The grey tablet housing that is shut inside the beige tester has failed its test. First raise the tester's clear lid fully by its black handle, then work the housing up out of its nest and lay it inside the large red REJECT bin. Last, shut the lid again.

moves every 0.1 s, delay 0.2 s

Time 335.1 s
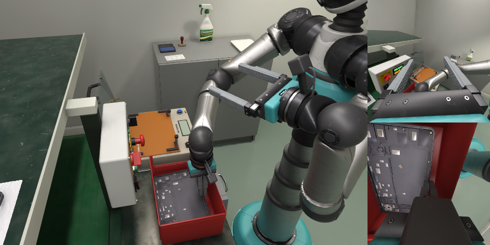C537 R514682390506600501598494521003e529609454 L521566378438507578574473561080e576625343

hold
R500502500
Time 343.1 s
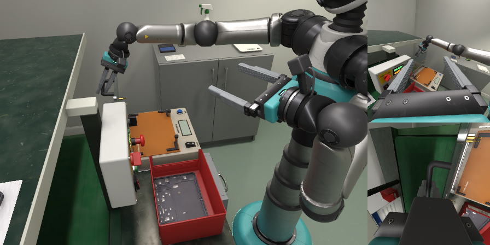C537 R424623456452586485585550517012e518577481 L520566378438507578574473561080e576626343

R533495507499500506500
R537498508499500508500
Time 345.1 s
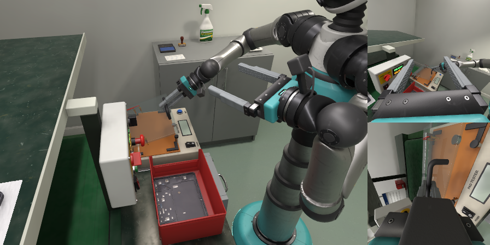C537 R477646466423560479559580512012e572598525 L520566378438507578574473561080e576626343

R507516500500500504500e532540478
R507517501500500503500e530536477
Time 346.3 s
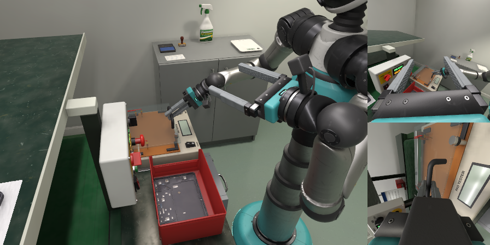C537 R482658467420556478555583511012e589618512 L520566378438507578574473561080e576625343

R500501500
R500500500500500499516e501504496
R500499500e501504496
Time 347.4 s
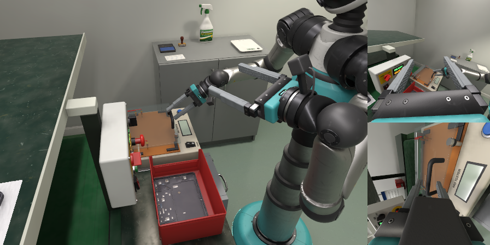C537 R487654468421557478556582511045e594619511 L521566378438507578574473561080e576626343

R496466519503500489500
R493472518503500489500
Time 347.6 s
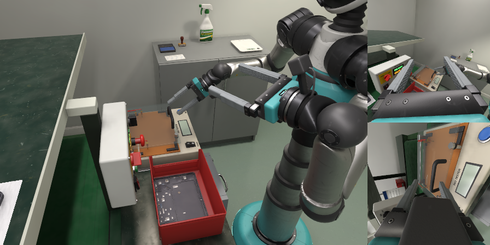C537 R489648471422559479558580511056e596618512 L520566378438507578574473561080e576626343

R494481513501500492500
R496490507500500496500
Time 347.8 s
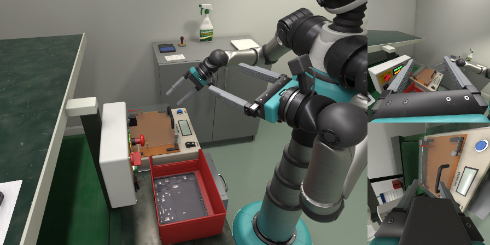C537 R487640475428566480565575514056e590611519 L520566378438507578574473561080e576626343

hold
hold
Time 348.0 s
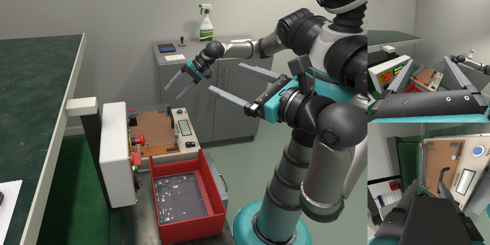C537 R486636478431570480569571514056e586606522 L520566378438507578574473561080e576626343

hold
hold
hold
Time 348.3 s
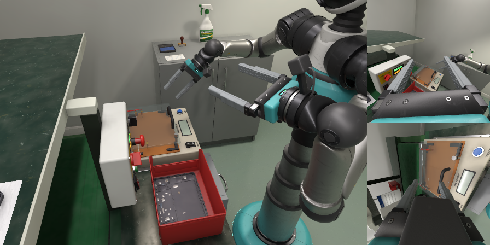C537 R486636478432570480569571514056e585605523 L520566378438507578574473561080e576626343

hold
R500501501
hold
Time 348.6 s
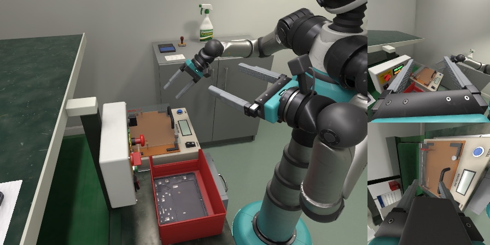C537 R486636478432570480569571514056e585605523 L520566378438507578574473561080e576626343

hold
hold
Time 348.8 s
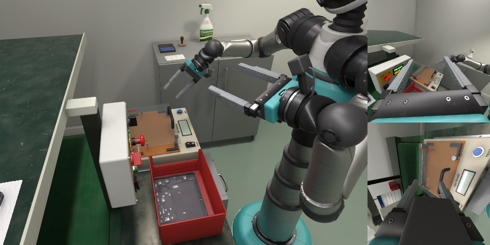C537 R486637478432570480569571514056e585605523 L520566378438507578574473561080e576626343

hold
hold
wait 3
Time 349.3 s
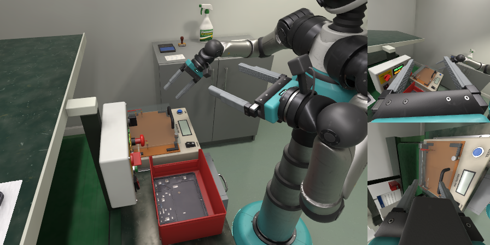C537 R486637478432570480569571514056e585605523 L520566378438507578574473561080e576626343

hold
hold
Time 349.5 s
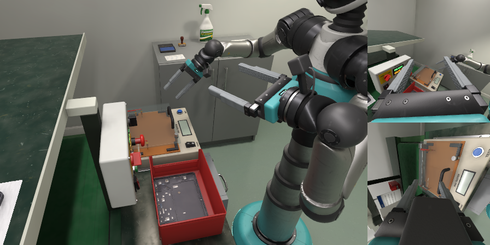C537 R486637478432570480569571514056e585605523 L520566378438507578574473561080e576626343

hold
hold
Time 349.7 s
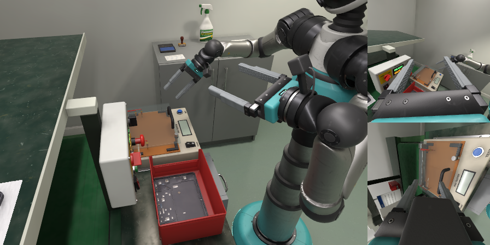C537 R486637478432570480569571514056e585605523 L520566378438507578574473561080e576626343

hold
hold
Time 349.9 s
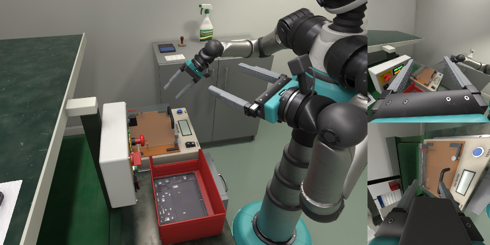C537 R486637478432570480569571514056e585605523 L520566378438507578574473561080e576626343

hold
hold
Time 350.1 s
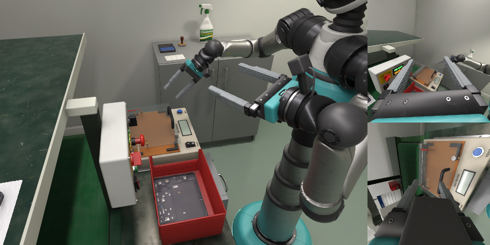C537 R486637478432570480569571514056e585605523 L520566378438507578574473561080e576626343

hold
hold
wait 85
done
